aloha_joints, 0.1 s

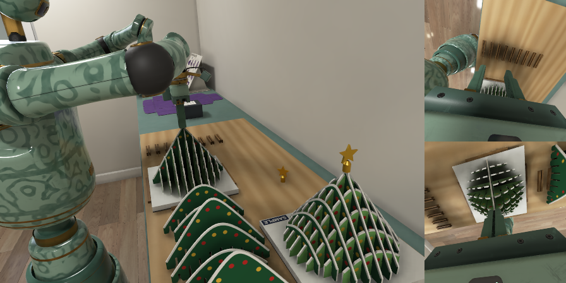R joints 103 21 -90 101 -120 111 43, 441 -49 210, 0 -1 -100, 0 -100 1, 2. L joints 113 64 -86 123 150 -126 15, 380 280 277, 0 0 -100, 100 0 0, 40. Torso joints 345. Base. Camera 347 -852 472, 20 90 -38, 97 -25 -8
[1.966, 1.123, -1.507, 2.143, 2.625, -2.203, 0.263, 0.37, 1.801, 0.366, -1.573, 1.759, -2.094, 1.945, 0.759, 0.02, 0.345, 0.000, 0.000, 0.000]

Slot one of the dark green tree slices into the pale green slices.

[1.966, 1.123, -1.507, 2.143, 2.625, -2.203, 0.263, 0.37, 1.800, 0.367, -1.573, 1.761, -2.094, 1.944, 0.760, 0.16, 0.345, 0.000, 0.000, 0.000]
